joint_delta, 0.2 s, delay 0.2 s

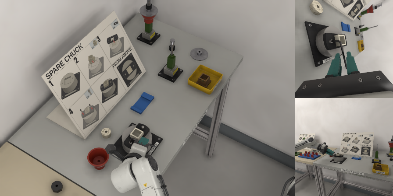R joints -38 62 83 109 78 56 -39, 792 -284 95, -16 -86 -48, -24 -44 86, 19. Torso joints 363. Base. Camera 725 520 1320, 4 -64 -77, -100 -7 0

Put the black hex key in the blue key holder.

R498484501498499488507500 B500500500
